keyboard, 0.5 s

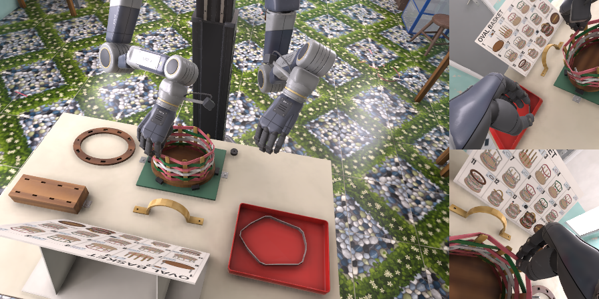R -140 679 535, -17 98 -4, -37 -11 -92, 0, tips 15 39 124, 21 51 125, 5 51 125, -12 47 122, -28 48 110. L 153 595 524, 0 100 0, 64 0 77, 18, tips 15 -31 124, 21 -63 125, 4 -63 125, -13 -64 122, -28 -65 110. Base. Camera 813, 6 77 63, 100 -7 0

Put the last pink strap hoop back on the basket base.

R> d1 f7 q1 l1 z2 thumb -2 -18 6 index 1 13 4 middle 0 8 3 ring 0 4 0 little 0 4 0 L> x1
